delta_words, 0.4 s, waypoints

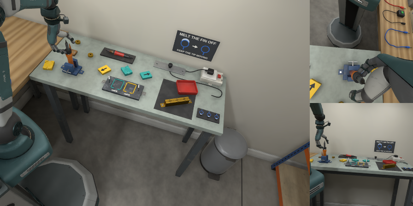R -325 702 838, 49 80 35, -65 60 -46, 49, tips 15 16 124, 24 80 125, 6 81 126. Base. Camera 860, 11 79 60, 99 -14 0

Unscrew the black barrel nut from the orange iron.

R away 4 ccw 38 open 16t500489500i499507500m502504499 B500500499
